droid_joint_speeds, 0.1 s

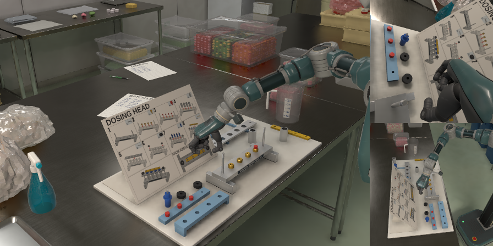R joints 79 56 -102 93 77 -33 8, 586 -202 119, -1 0 -100, 83 55 -1, 25, tips 17 19 106, 16 75 108, 6 44 74, -10 41 66, -22 39 59. Torso joints 776. Base. Camera 118 928 861, 39 -80 -45, -90 -43 -1

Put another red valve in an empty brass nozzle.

[-0.08, -0.38, 0.08, 0.19, -0.71, -0.18, 0.74, 0.74, 0.000, 0.000, 0.000, 0.000, 0.000, 0.000, 0.000, 0.000, 0.000, 0.000, 0.000, 0.000, 0.000, 0.000, 0.000, 0.000, 0.000, 0.000, 0.00]
